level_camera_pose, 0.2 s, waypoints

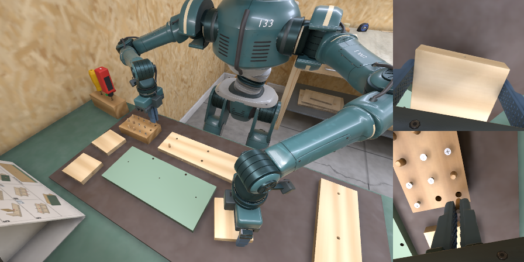R -179 490 581, 0 100 0, 47 0 88, 6. L 97 493 190, -1 100 0, -7 0 -100, 100. Base. Camera 1429, -1 70 72, 100 2 0
R455623395500600500547500588006 L524623297499600500493500400100 B500500500

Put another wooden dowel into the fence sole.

R462622391500600500540500592000 L523614299493600500482498402086
